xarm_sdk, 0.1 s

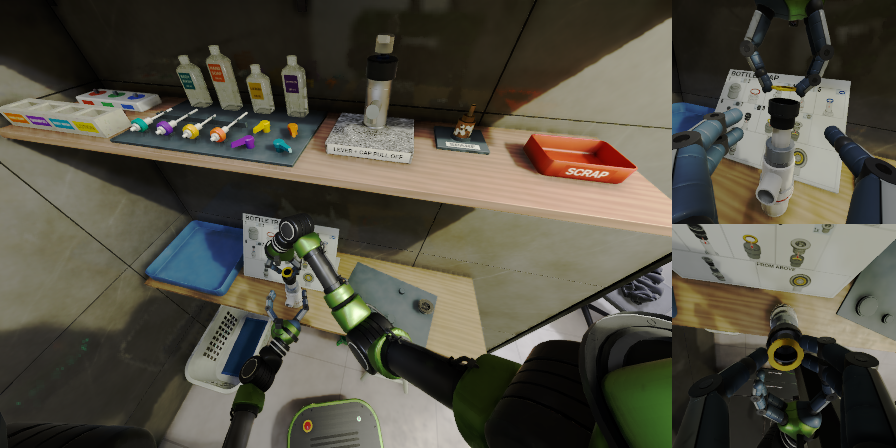R 542 120 249, 0 -3 -100, -10 -99 3, 33, tips 0 -25 145, 12 24 146, -12 26 146. L 473 119 204, 100 -4 7, -4 -100 0, 89, tips 0 54 145, 12 -53 146, -12 -53 146. Base. Camera 112 -7 934, 68 -7 -73, -11 -99 0
right.set_servo_cartesian([542.4, 120.3, 248.9, 178.4, -0.2, -5.8])
right.set_gripper_position(222)
right.move_thumb(0.0, -25.1, 145.1)
right.move_index(11.5, 24.1, 146.0)
right.move_middle(-11.5, 25.7, 146.3)
left.set_servo_cartesian([473.2, 119.0, 203.8, 3.7, -86.1, 174.2])
left.set_gripper_position(603)
left.move_thumb(0.0, 54.0, 145.1)
left.move_index(11.5, -52.6, 146.4)
left.move_middle(-11.5, -52.5, 146.4)
base.move(0.0, 0.0, 0.0)

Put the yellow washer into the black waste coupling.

right.set_servo_cartesian([543.2, 117.1, 242.4, 178.4, -0.2, -5.8])
right.set_gripper_position(123)
right.move_thumb(0.0, -20.6, 143.7)
right.move_index(11.5, 21.3, 145.6)
right.move_middle(-11.5, 21.1, 145.3)
left.set_servo_cartesian([473.2, 118.9, 203.8, 3.2, -86.0, 174.6])
left.set_gripper_position(609)
left.move_thumb(0.0, 55.0, 144.9)
left.move_index(11.5, -52.3, 146.2)
left.move_middle(-11.5, -52.5, 146.3)
base.move(0.0, -0.1, 0.0)
